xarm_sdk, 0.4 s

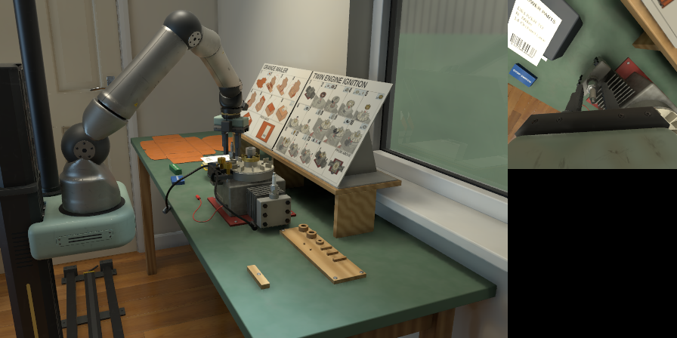R 505 248 140, 0 0 -100, 72 -70 0, 33. Base. Camera 42 -1212 539, 33 90 -29, 94 -35 0
arm.set_servo_cartesian([504.6, 247.8, 139.6, 179.9, 0.1, 45.8])
arm.set_gripper_position(257)
base.move(0.0, 0.0, 0.0)

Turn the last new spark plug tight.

arm.set_servo_cartesian([505.2, 247.3, 139.6, 180.0, 0.1, -0.8])
arm.set_gripper_position(2)
base.move(0.0, 0.1, 0.0)
